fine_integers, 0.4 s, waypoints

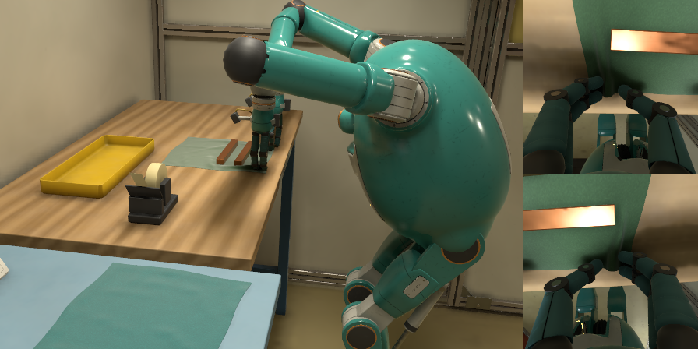R 376 -82 877, 1 1 -100, -1 -100 -1, 21, tips 0 -20 145, 12 18 146, -12 19 146. L 375 87 877, 0 -1 -100, -1 -100 1, 20, tips 0 19 145, 12 -18 146, -12 -19 146. Base. Camera 147 1428 1364, 16 -92 -36, -98 -18 3
37581,-8155,87691,-31355,105,-162,2101,0,-1977,14549,1152,1805,14637,-1151,1862,14616,37537,8716,87682,31362,-131,19,2043,0,1884,14537,1152,-1832,14608,-1152,-1906,14594,0,0,0

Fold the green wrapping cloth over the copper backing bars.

37588,-7538,87486,-31379,205,-166,809,0,-1195,14543,1152,1166,14635,-1152,1229,14606,37557,8184,87582,31394,-124,-2,951,0,1198,14526,1151,-1243,14628,-1152,-1419,14594,-22,37,1
